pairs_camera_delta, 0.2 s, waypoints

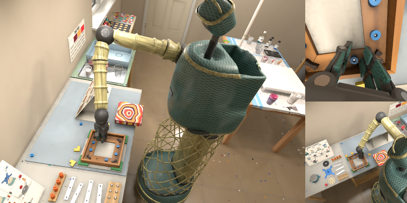R -346 247 1443, -16 71 69, -85 -45 26, 29. Base. Camera 2067, 16 -71 -68

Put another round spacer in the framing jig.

position x=+1 y=-5 z=-5 | base forward=+0 left=+0 turn_left=+0.0
